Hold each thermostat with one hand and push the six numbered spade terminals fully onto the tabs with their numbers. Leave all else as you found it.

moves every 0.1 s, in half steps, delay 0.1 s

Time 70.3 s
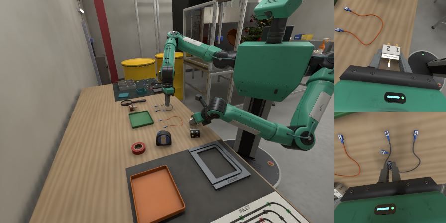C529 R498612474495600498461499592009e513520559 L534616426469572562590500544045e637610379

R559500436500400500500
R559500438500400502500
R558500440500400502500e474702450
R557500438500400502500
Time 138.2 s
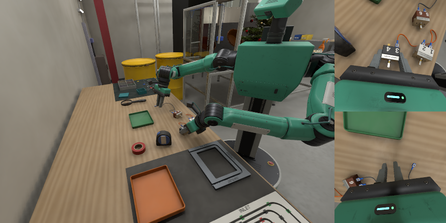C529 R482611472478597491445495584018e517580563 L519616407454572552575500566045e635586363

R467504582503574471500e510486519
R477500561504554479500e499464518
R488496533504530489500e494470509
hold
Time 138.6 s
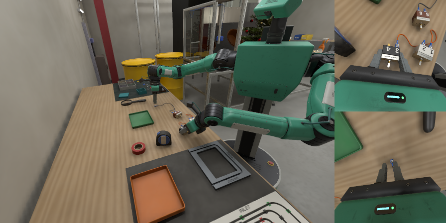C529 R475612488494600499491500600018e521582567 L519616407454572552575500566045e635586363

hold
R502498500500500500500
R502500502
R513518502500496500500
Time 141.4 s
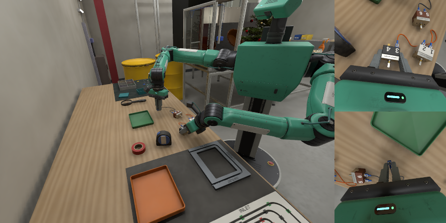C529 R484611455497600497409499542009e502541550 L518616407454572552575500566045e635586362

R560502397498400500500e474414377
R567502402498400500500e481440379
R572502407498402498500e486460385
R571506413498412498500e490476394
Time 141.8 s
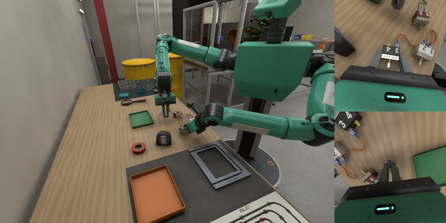C529 R496611434500600496404499472009e497520525 L519616407454572552575500566045e635586362

R560510430498436500500
R549514446498460500500e501482418
R534514465498480498500e506480436
R521512480e506484456
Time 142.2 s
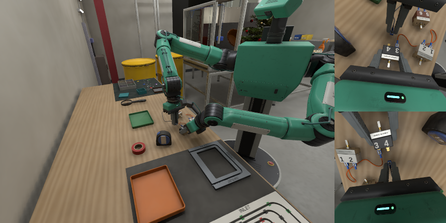C529 R507614420503600497423500436009e496515505 L519616407454572552575500566045e635586363

R510506490e503494475
R506500497500500500500e500500488
Re499502494
hold
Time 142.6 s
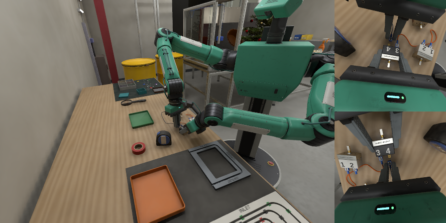C529 R509616418503600496424500435009e497513500 L519616407454572552575500566045e635586363

hold
R504500497
R505500493
R504498491
R507498493
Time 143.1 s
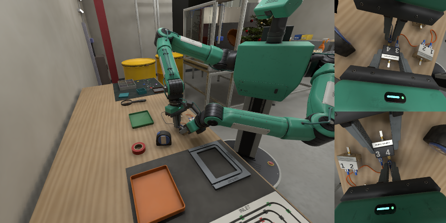C529 R509616417503600496424500435009e497513499 L519616407454572552575500566045e635586363

R507498495 L500496502
R507498495498500498500 L499496504
R509498494495500497500 L497496507
R511498494495500497500 L498496509
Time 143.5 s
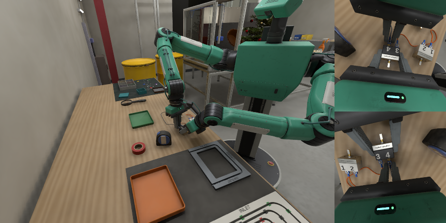C529 R510616416504600496424500435009e497512497 L518616407454572552575500566045e635586363

R508496499500500500500 L501496506
R502496502502500502510 L502496502
R502496502502500502504
L502498500
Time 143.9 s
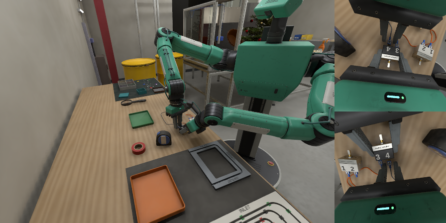C529 R510616416503600496424500435018e497512497 L518616407454572552575500566045e635586363

R502498502
hold
hold
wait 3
R497500507502500502500
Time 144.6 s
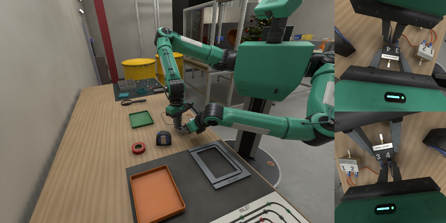C529 R510616416503600497424500435013e497512497 L518616407454572552575500566045e635586363

R494500511505502503500
R496500509
hold
hold
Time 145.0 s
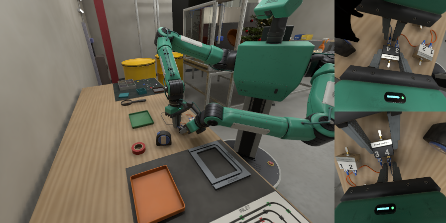C529 R509616417502600499423500436013e497512497 L518616407454572552575500566045e635586363

R502498502500500500487
hold
hold
hold
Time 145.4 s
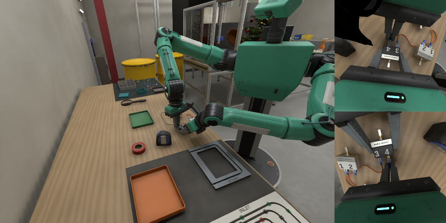C529 R509616418502600499423500436004e497512497 L518616407454572552575500566045e635586363

L502498502
R507498497496500499500 L499498506
R511498492493500495500 L496498509
R514498487493500493500 L492496514
R517498484 L491496518
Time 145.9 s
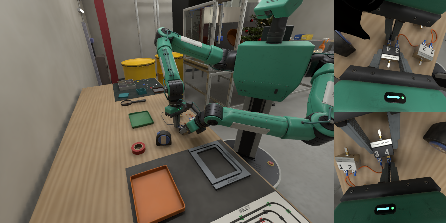C529 R509617417503600497423500436004e497512498 L518616407454572552575500566045e635586363

R519496484495498495500 L490496520
R519496484 L488496523
R519496484
R518496488495498497500 L490498520
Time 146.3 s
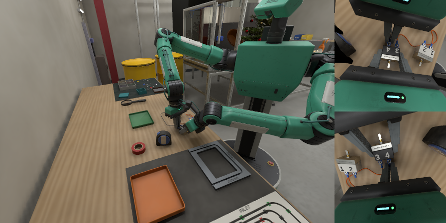C529 R509617416504600496423501436004e497513497 L518616408455573551575500567045e634585363

R511494496500498500500 L500498508
R507494503503498504500 L506498501
R501494506503500504500 L507498497
R496496511502500502500
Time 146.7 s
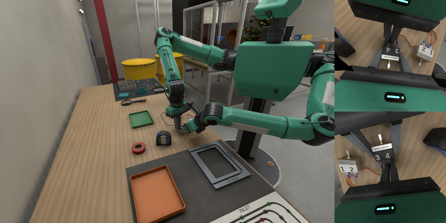C529 R510617416502600497423500436004e497512496 L518615408454572552575500566045e635586363

hold
hold
hold
hold
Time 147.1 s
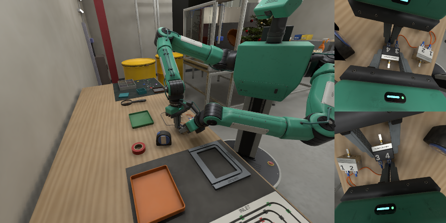C529 R509617417502600498423500436004e497512497 L518615408453571553575500566045e635586363

R500496502502500502511
R504498499 L507500493498498498518
L507500493
R502496500
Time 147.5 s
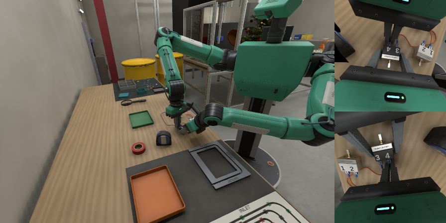C529 R510617416502600498423501436004e497512496 L518616407453572552575500566062e635586363

hold
hold
hold
R496474509 L509482494
R485450519 L516462487
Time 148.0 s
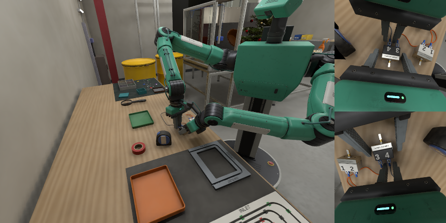C529 R510616416502600499423501436015e497512495 L519616407454572552575500567063e635586362

R472426536 L524444477
R465420549 L533434469
R464428548 L539428460e527478470
R471446538 L542430455
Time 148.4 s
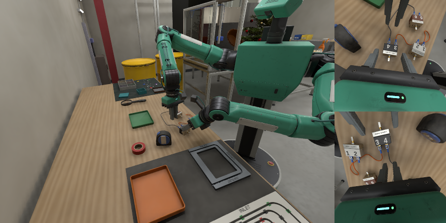C529 R504603423502600498423500436015e498509509 L523606403453572552575501567063e639582358

R484470521 L537444460
L527462470
L515480485
hold
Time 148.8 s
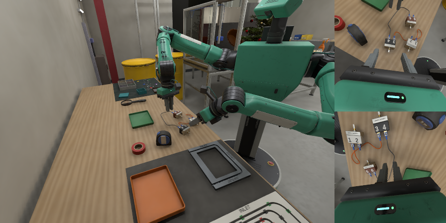C529 R500596428502600498423501436015e499510517 L530594395453572552574501567063e645578352

hold
hold
hold
hold
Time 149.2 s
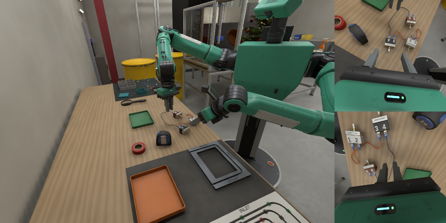C529 R500596428502600499423501436015e499510517 L530593394453572552575500567063e645577352

hold
hold
hold
hold
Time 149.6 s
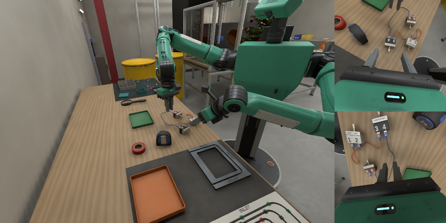C529 R500596428502600499423501436015e499510517 L530593394453572552575500567063e645577352

hold
hold
hold
hold
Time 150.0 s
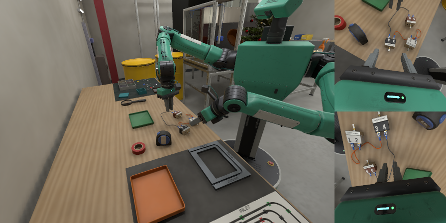C529 R500596428502600499423501436015e499510517 L530593394453572552575500567063e645577352

done
